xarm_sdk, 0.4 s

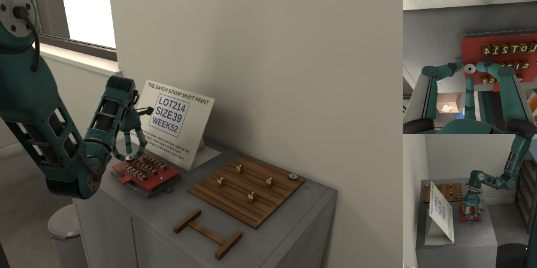R 350 305 956, 0 0 -100, -32 -95 1, 33, tips 0 -26 153, 20 12 152, -21 12 152. Base. Camera 89 -520 1426, 49 76 -43, 84 -54 0
arm.set_servo_cartesian([349.7, 305.5, 956.1, 179.7, 0.0, -18.7])
arm.set_gripper_position(189)
arm.move_thumb(0.0, -26.4, 153.1)
arm.move_index(20.1, 11.6, 152.3)
arm.move_middle(-21.2, 12.3, 152.5)
base.move(0.0, 0.0, 0.0)

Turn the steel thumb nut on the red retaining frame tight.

arm.set_servo_cartesian([350.0, 305.4, 956.8, 179.9, 0.1, 31.9])
arm.set_gripper_position(161)
arm.move_thumb(0.0, -23.1, 152.2)
arm.move_index(19.5, 11.1, 152.2)
arm.move_middle(-19.5, 11.5, 152.5)
base.move(-0.3, 0.0, 0.0)
